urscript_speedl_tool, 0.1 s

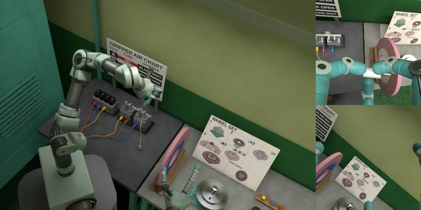R 202 1046 528, 32 7 94, 94 -13 -31, 142, tips 0 -82 147, 71 41 147, -71 41 147. L 76 1073 946, 44 83 35, 90 -43 -9, 14, tips 0 16 132, 11 -6 133, -15 -9 132. Base. Camera 1637, 7 77 64, 100 -9 0

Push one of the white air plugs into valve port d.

speedl(in_tool([0.000, 0.000, 0.000, 0.00, 0.00, 0.00]), a=5) # right
rq_move(0) # right
set_thumb([0.000, 0.000, 0.000]) # right
set_index([0.000, 0.000, 0.000]) # right
set_middle([0.000, 0.000, 0.000]) # right
speedl(in_tool([-0.051, 0.056, 0.009, -0.12, -0.08, 0.09]), a=5) # left
rq_move(255) # left
set_thumb([0.000, 0.000, 0.000]) # left
set_index([0.000, 0.000, 0.000]) # left
set_middle([0.000, 0.000, 0.000]) # left
set_base([-0.002, -0.013, 0.15])
